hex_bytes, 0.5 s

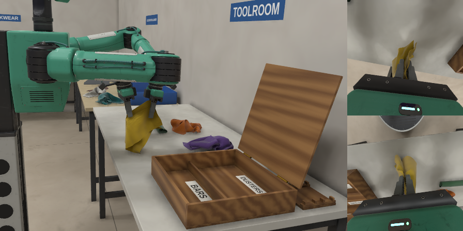R -181 355 1420, 18 98 7, -37 0 93, 7. L -90 365 1455, -15 99 -6, 36 -1 -93, 9. Base. Camera 1378, 1 24 97, 100 -4 0

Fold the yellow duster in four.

7E08898217CC80380DF537FC77F82B82C80D7FAF33800800800
